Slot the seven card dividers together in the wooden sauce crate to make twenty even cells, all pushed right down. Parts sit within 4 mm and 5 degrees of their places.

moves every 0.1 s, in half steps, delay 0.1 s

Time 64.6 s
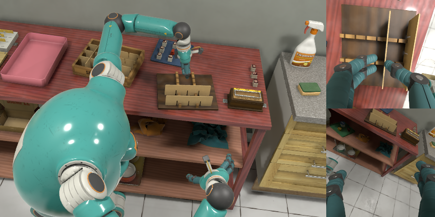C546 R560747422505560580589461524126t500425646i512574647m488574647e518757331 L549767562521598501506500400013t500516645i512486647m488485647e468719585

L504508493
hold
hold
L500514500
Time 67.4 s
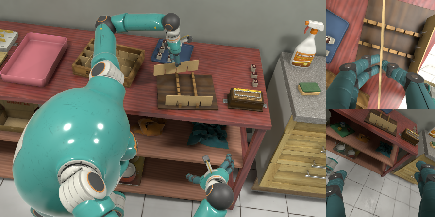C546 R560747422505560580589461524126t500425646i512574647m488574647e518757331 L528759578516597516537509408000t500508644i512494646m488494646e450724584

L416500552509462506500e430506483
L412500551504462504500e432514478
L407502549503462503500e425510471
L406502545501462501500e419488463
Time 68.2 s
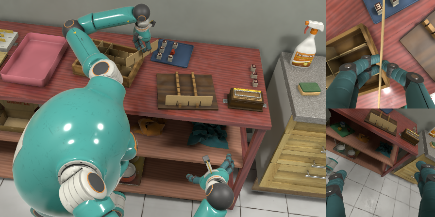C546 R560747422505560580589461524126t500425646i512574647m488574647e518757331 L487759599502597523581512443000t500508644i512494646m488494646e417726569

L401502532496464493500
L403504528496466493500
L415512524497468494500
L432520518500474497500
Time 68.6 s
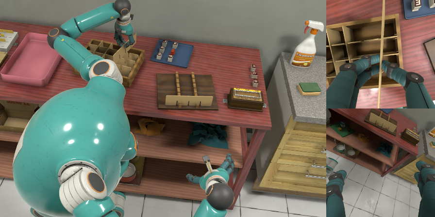C546 R560747422505560580589460524126t500425646i512574647m488574647e518757331 L466760605502598520594505466000t500508644i512494646m488494646e406730558

L459522510500484500500
L480520503
L494512500500498500500
L500504500
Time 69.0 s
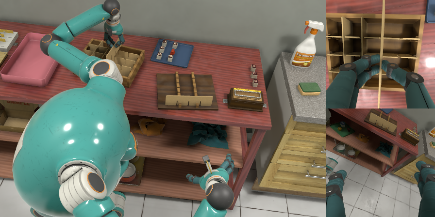C546 R560747422505560580589461524126t500425646i512574647m488574647e518757331 L460764606500598520596505473000t500508644i512494646m488494646e403732555

hold
hold
L499508501503500503500
L499516501506500506500
L499518501
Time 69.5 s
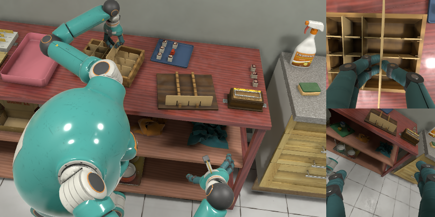C546 R560747422505560580589461524126t500425646i512574647m488574647e518757331 L460765607499598522596507473000t500508644i512494646m488494646e402733555

L500520500
L500522500
L500522500e500518497
L500522500e500518497
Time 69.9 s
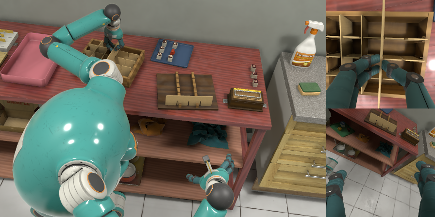C546 R560747422505560580589461524126t500425646i512574647m488574647e518757331 L460770607498597523596508474000t500508644i512493646m488494646e402735554

L500526500e504516499
L500528500
L500528503500500500500
L500528506
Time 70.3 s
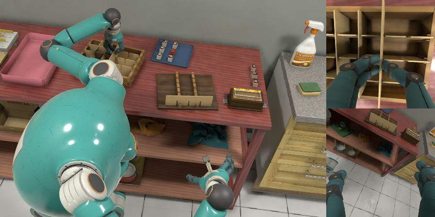C546 R560747421505560580589460524126t500425646i512574647m488574647e518757331 L460775606498597523596508474000t500508644i512494645m488494646e402738553

L502528507
L500518503
L501508501
hold
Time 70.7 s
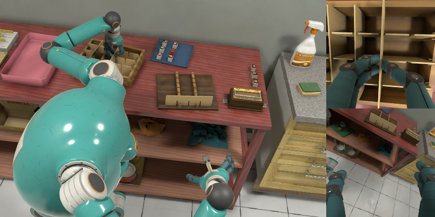C546 R560747422505560580589460524126t500425646i512574647m488574647e518757331 L460777606498597523596508474000t500508644i512494646m488494646e402740552

hold
L500504503t500483491i500513494m500515493
L500500503t500494497i500505498m500505498
Lt500501500i500499500m500499500
Lt500502500i500498500m500498500
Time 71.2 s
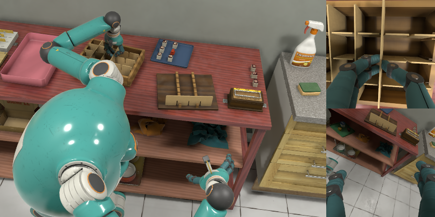C546 R560747422505560580589461524126t500425646i512574647m488574647e518757331 L460777607498597523596508474000t500508645i512493646m488493647e402739553

L500498500t500503500i500497500m500497500
L499496501t500504500i500496500m500496500
L496490501t500513500i500488500m500487499
L493484502499500499500t500520501i500480501m500480500
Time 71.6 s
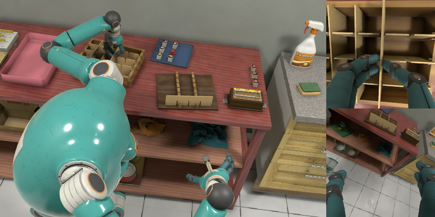C546 R560747422505560580589461524126t500425646i512574647m488574647e518757331 L460776607498597523596508474010t500515645i512487646m488487647e402739553

L492482503t500520501i500479501m500479500
L492482503500500497500i500485500m500485500
L490484504499500496500
L487488504499500496500
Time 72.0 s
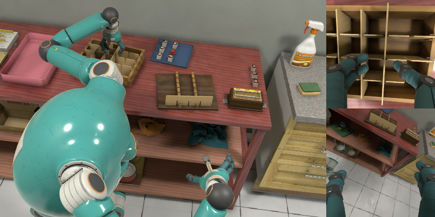C546 R560747422505560580589461524126t500425646i512574647m488574647e518757331 L457772608501598522596505473050t500534646i512467647m488467647e401737552

L485492504499500496500
L483498506499500496500t500501500
L485500504499500496500
L487500504
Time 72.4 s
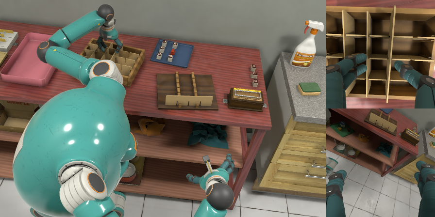C546 R560747422505560580589461524126t500425646i512574647m488574647e518757331 L454772609503598521596502473052t500535646i512466646m488466647e400737550

L489500506500500497500
L489502506500500497500
L492504503500500497500
L494504500
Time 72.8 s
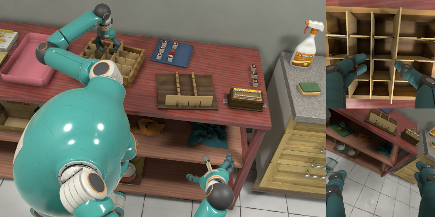C546 R560747422505560580589461524126t500425646i512574647m488574647e518757331 L452772610505598521596500473052t500535646i512466646m488466647e399738548

L497504500
L499508501
L500518500
L500528500
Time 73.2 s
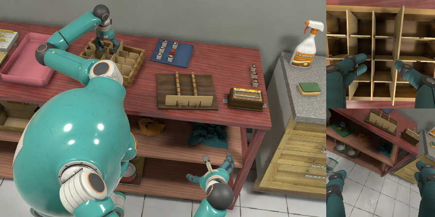C546 R560747422505560580589460524126t500425646i512574647m488574647e518757331 L452773610506598521596500473051t500534645i512466646m488466647e399739548

L500538500
L501540501e503530494
L500520500e501520496
Le500510497
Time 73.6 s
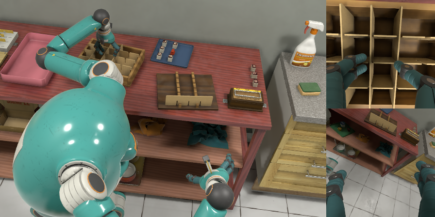C546 R560747421505560580589460524126t500425646i512574647m488574647e518757331 L452778610507597521596499473051t500534645i512466646m488466647e399743547

L499514501t500502501
hold
L500512500
L500504500t500503501
L500490500
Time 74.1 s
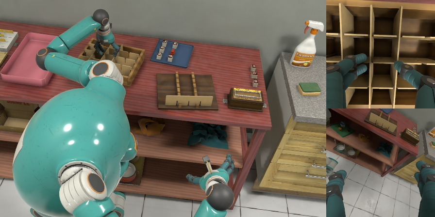C546 R560747421505560580589461524126t500425646i512574647m488574647e518757331 L452778610507598521596499473051t500534645i512466646m488466647e399743547

L506464500t500503501
L517442500500504503500t500497500i500504500m500504500
L547444501500512503500t500488500i500512500m500512500
L578460500502520507500t500488500i500512500m500512500
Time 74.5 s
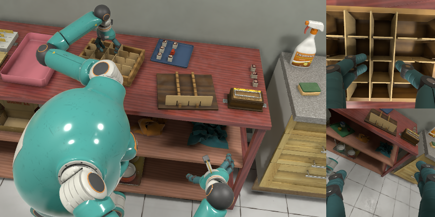C546 R560747422505560580589460524126t500425646i512574647m488574647e518757331 L457769610506598520595501469045t500532646i512470647m488470647e401736552

L600478497503526511500t500488500i500512500m500512500
L607490493507528515500t500490500i500508500m500508500e559474568
L609498486510530518500t500493498i500505499m500505499e566476567
L607500479510530518500t500497500i500503500m500503500e574472564
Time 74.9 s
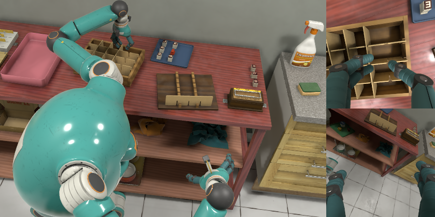C546 R560747422505560580589460524126t500425646i512574647m488574647e518757331 L476765609501597524588511453022t500520646i512481647m488481647e414729566

L607500473512530517500t500495498i500503499m500503499
L606500466512532514500t500487495i500510497m500510497
L601500459507532510500t500499500i500501500m500501500
L598502453504532504500t500493498i500506498m500506498
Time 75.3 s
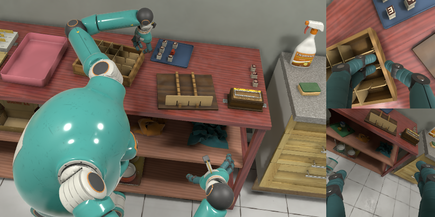C546 R560747422505560580589461524126t500425646i512574647m488574647e518757331 L502765601496594533570526434006t500510642i512488645m488488645e432723578

L594502446501534501500t500505503i500498502m500498502
L590500439499534499500t500496499i500504499m500504499
L585500432497534497500t500504502i500497501m500497501
L581498428493534496500t500504502i500498501m500498501
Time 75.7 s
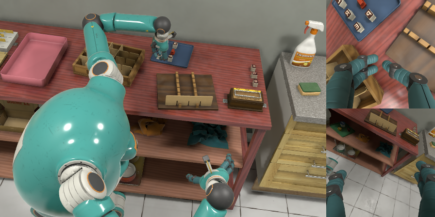C546 R560747422505560580589461524126t500425646i512574647m488574647e518757331 L523766588504594533551526418005t500511644i512488645m488489645e448720583

L574500424487532493500
L568500418483532492500
L562500416480532492500
L557498413479530493500
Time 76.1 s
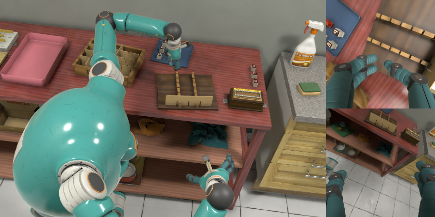C546 R560747422505560580589461524126t500425646i512574647m488574647e518757331 L538765570515597520530514406012t500515646i512486646m488486646e460718585

L551500410480528495500
L547504412482528496500e551476496
L538508420486524497500
L527510435493518499500
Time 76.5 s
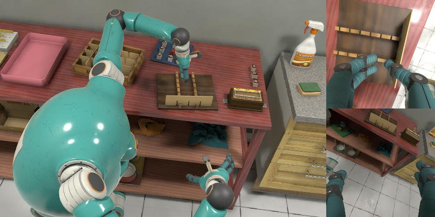C546 R560747422505560580589461524126t500425646i512574647m488574647e518757331 L549766551520598504511501401012t500515646i512486646m488486646e472713584

L518512456496512499500
L508514477497506500500
L503510491
hold
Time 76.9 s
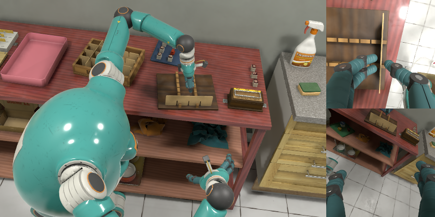C546 R560747422505560580589461524126t500425646i512574647m488574647e518757331 L551769544521598501505500400012t500515646i512486646m488486646e476711583

hold
hold
L501510501
L501524501501502499500
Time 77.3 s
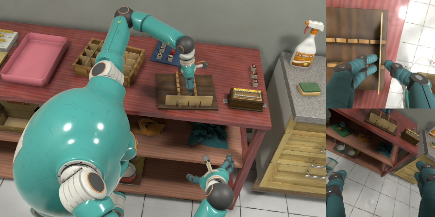C546 R560747422505560580589461524126t500425646i512574647m488574647e518757331 L551770544521598500505499400012t500515646i512486646m488486646e476711583

L501540501
L501548501
L500542500
L500530500t500495500i500504500m500504500
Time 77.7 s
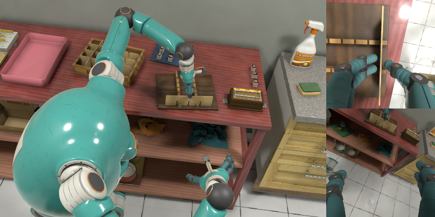C546 R560747422505560580589461524126t500425646i512574647m488574647e518757331 L551779544521598501504500400012t500515646i512486646m488486646e477711583

L500518500t500494500m500505500
Lt500494500i500505500
L500502500t500494500i500505500m500505500
Lt500495500i500505500m500505500
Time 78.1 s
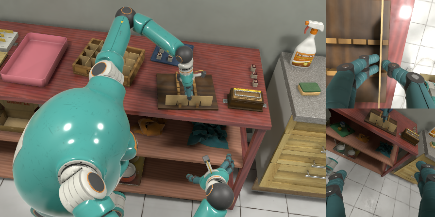C546 R560747422505560580589461524126t500425646i512574647m488574647e518757331 L552781544521598501504500400001t500509646i512491647m488491647e477711583

Lt500499500i500501500m500505500
Lt500491495i500507497m500506497
L500498500t500481489i500513493m500513493
L500490500t500474484i500519490m500518490
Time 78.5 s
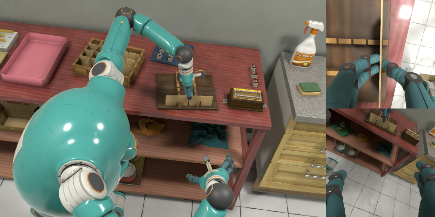C546 R560747422505560580589461524126t500425646i512574647m488574647e518757331 L551781544521598501504500400000t500507645i512492646m488493647e477711583

L500478500t500476485
L500456500
L500438500t500477486
L497424506500498500500e493494499
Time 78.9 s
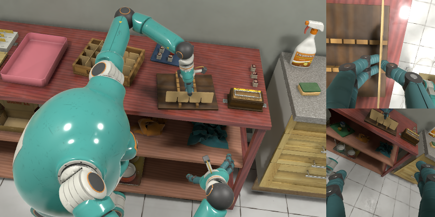C546 R560747422505560580589461524126t500425646i512574647m488574647e518757331 L551770544521598501504500400000t500506645i512492646m488493646e476712583

L493422518501494501500e492498500
L478442546506482503500e476512505
L467466571511474503500e463518506
L459486580517470503500
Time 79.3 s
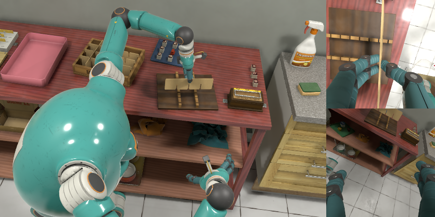C546 R560747422505560580589460524126t500425646i512574647m488574647e518757331 L546759556519598509519506402000t500506645i512492646m488493646e471714584

L457494576520468505500
L454500570523468508500
L451500567521470510500
L447500566517468508500
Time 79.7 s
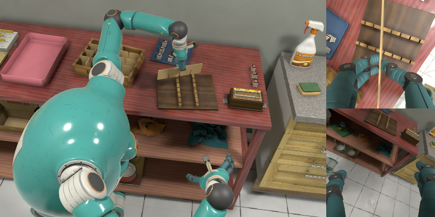C546 R560747422505560580589461524126t500425646i512574647m488574647e518757331 L537759570511596526538520409000t500506645i512492646m488493646e464716585

L442500566516466507500e460504498
L433502566510464507500e448510496
L426500565504464504500e440512492
L422500560501462501500e429498487
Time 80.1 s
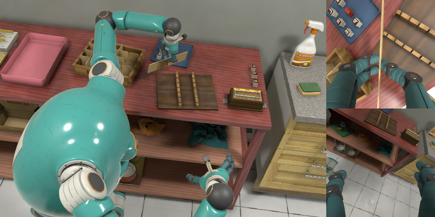C546 R560747422505560580589461524126t500425646i512574647m488574647e518757331 L522759585499594534559528424000t500506645i512492646m488493646e453719584

L419500555500462500500e428494483
L416500549496464496500
L416498544493466490500t500477487m500519490
L416500538490468487500
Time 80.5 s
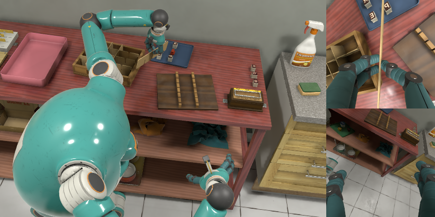C546 R560747422505560580589461524126t500425646i512574647m488574647e518757331 L501759597494596529581522445000t500506645i512492646m488493646e436721579

L414500534490468485500
L410502527491468486500e417514453
L408506522493468487500e419496446
L418512518496472490500e430504449
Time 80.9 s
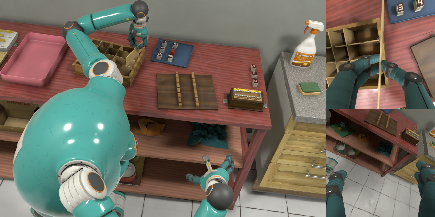C546 R560747422505560580589461524126t500425646i512574647m488574647e518757331 L484759602498598522592510462000t500507645i512492646m488493646e418725569

L434520514500478494500
L459522508501486499500
L482520502499494501500
L494512500499498501500
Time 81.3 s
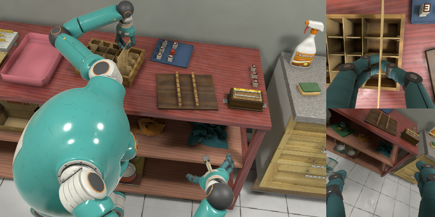C546 R560747422505560580589461524126t500425646i512574647m488574647e518757331 L474764604498598520596508473000t500507645i512492646m488493646e410728563

hold
hold
hold
L501508501501500499500
L500514503503500497500
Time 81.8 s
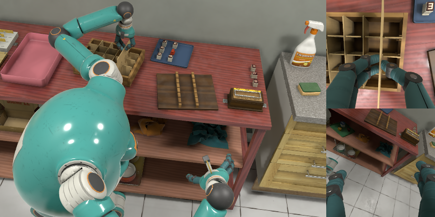C546 R560747422505560580589461524126t500425646i512574647m488574647e518757331 L474765604498598521596508473000t500507645i512492646m488493646e410729563

L500518503
L500520500
L501522499
L501522499
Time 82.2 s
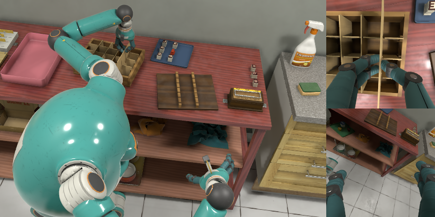C546 R560747422505560580589461524126t500425646i512574647m488574647e518757331 L474769604499598522596507473000t500506645i512492646m488493646e409731562

L500524500
L499526501
L500528500
L500528500
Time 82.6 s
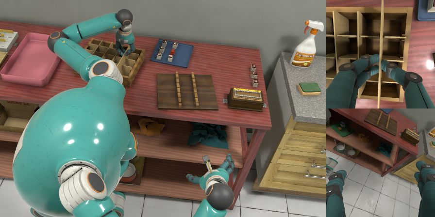C546 R560747422505560580589461524126t500425646i512574647m488574647e518757331 L474775604499598522596507474000t500506645i512492646m488493646e409733561

L500526500
L500522500
L500514500
hold
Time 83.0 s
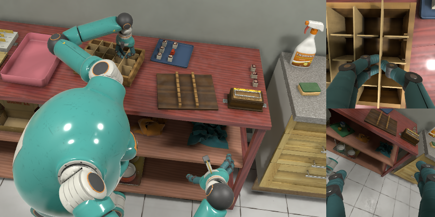C546 R560747422505560580589460524126t500425646i512574647m488574647e518757331 L474777604499598522596507473000t500506645i512492646m488493646e409735561

hold
L499504501t500483491i500515493m500515493
L499500501t500494498i500505498m500505498
Lt500501500i500499500m500499500
L500500500t500502500i500498500m500498500
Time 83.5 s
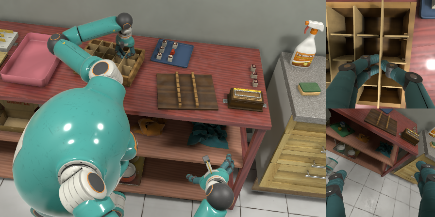C546 R560747422505560580589461524126t500425646i512574647m488574647e518757331 L474777604499598522596507473000t500507645i512491647m488491647e408735561

L500498500t500503500i500497500m500497500
L499496501t500504500i500496500m500496500
L496490501500500497500t500513500i500488500m500489500
L493484502t500520500i500481500m500481500
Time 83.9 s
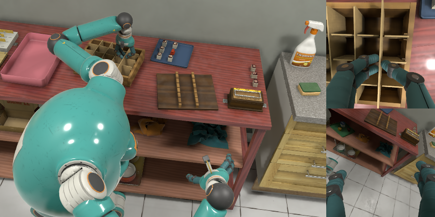C546 R560747422505560580589461524126t500425646i512574647m488574647e518757331 L474776604499598522596507473006t500511645i512487647m488488647e408734561

L492482503t500522500i500481500m500480500
L492480503499500499500
L489482503500498497500i500493500
L486488503500498497500
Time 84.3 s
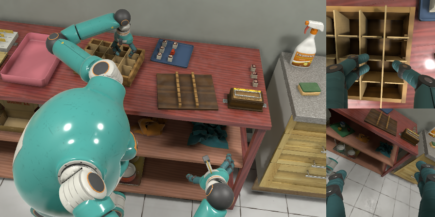C546 R560747422505560580589461524126t500425646i512574647m488574647e518757331 L471772605501598521596505474050t500534645i512467647m488467647e407733559

L483494503499500496500
L483498503
L485498504500500497500
L487500504500500497500
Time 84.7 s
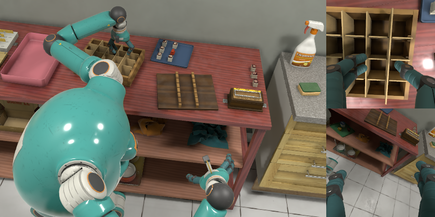C546 R560747422505560580589461524126t500425646i512574647m488574647e518757331 L468771605503598521597503474052t500535645i512466647m488466647e405734557

L489502503
L489502503499500499500
L492502503499500499500
L493502502500500497500
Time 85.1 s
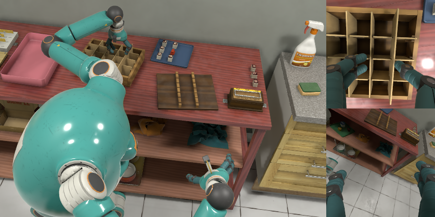C546 R560747422505560580589461524126t500425646i512574647m488574647e518757331 L465771606505598520597501474052t500535645i512466647m488466647e403734555

L497504500
L500508500
L500520500
L500530500e503524497
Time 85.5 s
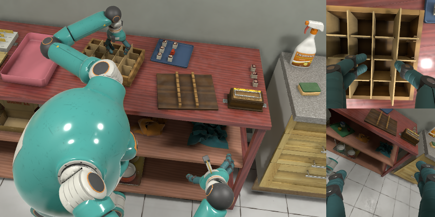C546 R560747422505560580589461524126t500425646i512574647m488574647e518757331 L465773606506598520597500474052t500535645i512466647m488466647e403736554

L500534500
L500534500
L500522500
L500514500499500501500
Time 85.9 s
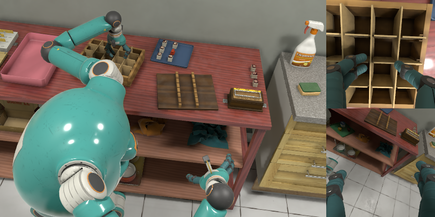C546 R560747421505560580589460524126t500425646i512574647m488574647e518757331 L465778606507598521597499474050t500533644i512466647m488466647e403740553

hold
Lt500503502
hold
L497502500t500504502
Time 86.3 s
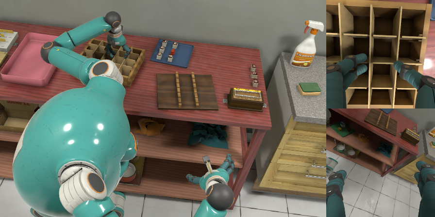C546 R560747421505560580589461524126t500425646i512574647m488574647e518757331 L465778606507598520597498474050t500533645i512466647m488466647e403740553

L499488499
L500462500
L499436496504500504500t500506501i500496500m500496500
L491418486513500504500t500506500i500493500m500493500
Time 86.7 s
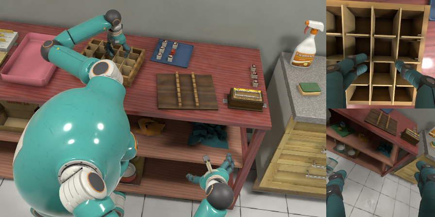C546 R560747422505560580589461524126t500425646i512574647m488574647e518757331 L465773606506598520597500474053t500537646i512466647m488466647e403735554

L484410479523502505500t500505499m500493500
L477408472528502508500t500502499e477460472
L477410466533502509500i500498500
L478422471531502508500
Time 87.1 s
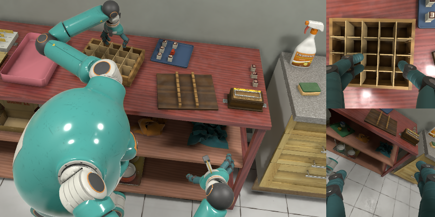C546 R560747422505560580589460524126t500425646i512574647m488574647e518757331 L461753602501593538596509474065t500542646i512460647m488460647e398726549

L481436476526504505500
L486456483517504505500
L493474490510502504500
L497490497
